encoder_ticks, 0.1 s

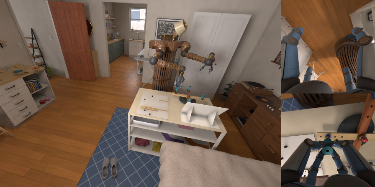R joints 46 92 -104 124 85 -77 73, 516 -144 994, 0 1 -100, 99 10 0, 19, tips 0 -20 178, 18 0 178, 0 19 178, -21 -1 178. L joints 6 86 87 126 -89 -94 30, 251 664 1079, 0 0 -100, 95 -31 0, 195, tips 0 110 179, 110 0 179, 0 -110 179, -110 0 179. Torso joints 373. Base. Camera 1699 -1247 1790, -78 34 -53, 37 93 6
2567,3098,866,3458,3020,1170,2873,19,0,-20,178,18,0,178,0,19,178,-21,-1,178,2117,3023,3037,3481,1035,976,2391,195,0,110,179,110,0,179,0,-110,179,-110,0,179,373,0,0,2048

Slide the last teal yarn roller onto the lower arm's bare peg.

2564,3081,847,3452,2995,1178,2875,4,0,-9,172,0,1,168,-2,4,170,-4,-3,169,2117,3023,3037,3481,1035,976,2391,195,0,110,179,110,0,179,0,-110,179,-110,0,179,373,0,0,2048
